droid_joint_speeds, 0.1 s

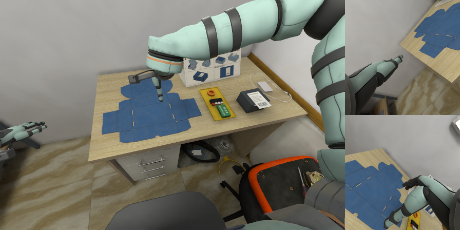R joints 114 49 -96 114 -136 83 -108, 487 -50 291, 0 -1 -100, 100 0 0, 81, tips 13 -10 103, 18 89 104, 3 90 105. L joints -1 89 -4 127 73 -63 65, 410 383 184, 0 0 -100, -100 0 0, 21, tips 50 -83 67, 23 -115 87, 3 -118 95. Torso joints 261. Base. Head -12 47. Camera 125 -15 620, 59 -14 -80, -21 -98 2

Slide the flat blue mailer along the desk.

[0.00, 0.00, 0.00, 0.00, 0.00, 0.00, 0.00, 0.00, 0.000, 0.000, 0.000, 0.000, 0.000, 0.000, 0.000, 0.000, 0.000, 0.00, 0.00, 0.00, 0.00, 0.00, 0.00, 0.00, 1.00, -0.078, 0.046, 0.022, 0.008, 0.028, 0.017, 0.001, 0.150, -0.230, 0.000, 0.000, 0.000, 0.00, 0.00, 0.00]
